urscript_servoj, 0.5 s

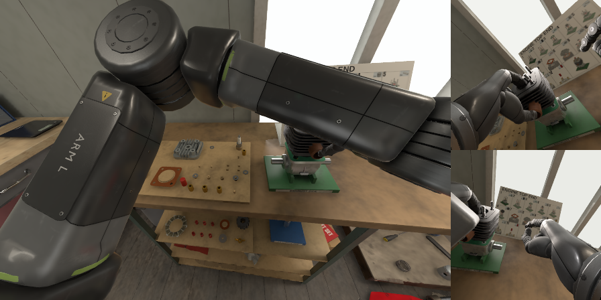R joints -18 117 39 122 -104 25 -111, 529 -193 179, 29 49 -82, 92 9 38, 0, tips 33 78 94, 29 110 121, 5 40 64, -10 38 59, -22 37 55. L joints 137 2 -101 102 64 -104 113, 520 -30 190, 45 19 -87, -82 -30 -49, 50, tips 14 -8 124, 23 -74 125, 8 -73 126, -10 -43 56, -22 -42 51. Torso joints 169. Base. Head 25 30. Camera 171 36 409, 68 37 -64, 41 -91 -8
servoj([-0.3133, 2.0373, 0.6749, 2.1254, -1.8115, 0.4301, -1.9292]) # right
rq_move(255) # right
set_thumb([0.033, 0.078, 0.094]) # right
set_index([0.029, 0.110, 0.121]) # right
set_middle([0.005, 0.040, 0.064]) # right
set_ring([-0.010, 0.038, 0.059]) # right
set_little([-0.022, 0.037, 0.055]) # right
servoj([2.3848, 0.0278, -1.7706, 1.7721, 1.1234, -1.8136, 1.9647]) # left
rq_move(121) # left
set_thumb([0.014, -0.008, 0.124]) # left
set_index([0.023, -0.074, 0.125]) # left
set_middle([0.008, -0.073, 0.126]) # left
set_ring([-0.010, -0.043, 0.056]) # left
set_little([-0.022, -0.042, 0.051]) # left
set_torso([0.169])
set_base([0.000, 0.000, 0.0000])
set_head([0.4355, 0.5249])

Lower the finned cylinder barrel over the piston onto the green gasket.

servoj([-0.3131, 2.0352, 0.6747, 2.1286, -1.8165, 0.4313, -1.9255]) # right
set_thumb([0.032, 0.078, 0.094]) # right
set_ring([-0.010, 0.037, 0.059]) # right
servoj([2.3972, 0.0310, -1.7602, 1.7780, 1.1174, -1.8247, 1.9667]) # left
rq_move(160) # left
set_thumb([0.019, -0.056, 0.111]) # left
set_index([0.022, -0.055, 0.120]) # left
set_middle([0.006, -0.053, 0.117]) # left
set_ring([-0.011, -0.042, 0.056]) # left
set_little([-0.022, -0.042, 0.052]) # left
set_base([0.000, 0.000, -0.0003])
